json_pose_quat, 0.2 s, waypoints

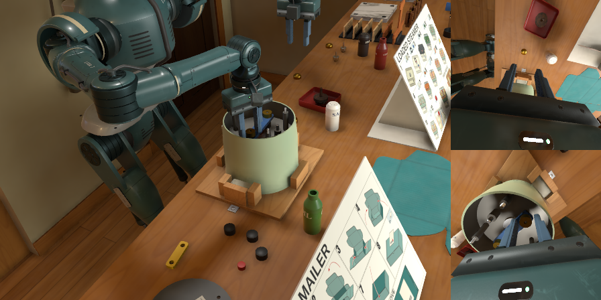R 444 -80 165, 0 1 -100, -53 -85 -1, 34. L 427 267 256, 0 1 -100, 100 -1 0, 38. Base. Camera 882 -836 761, -45 66 -60, 86 50 -10
{"right": {"position": [0.444, -0.080, 0.165], "rotation": [0.005, -0.961, 0.276, -0.001], "gripper": 0.034}, "left": {"position": [0.427, 0.267, 0.256], "rotation": [0.004, -0.709, -0.705, -0.001], "gripper": 0.038}, "base": [0.000, 0.000, 0.000]}

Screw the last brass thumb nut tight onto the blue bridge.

{"right": {"rotation": [0.003, -1.000, 0.010, -0.003]}, "left": {"position": [0.427, 0.267, 0.255], "rotation": [0.002, -0.710, -0.704, 0.001]}, "base": [-0.001, 0.000, 0.000]}
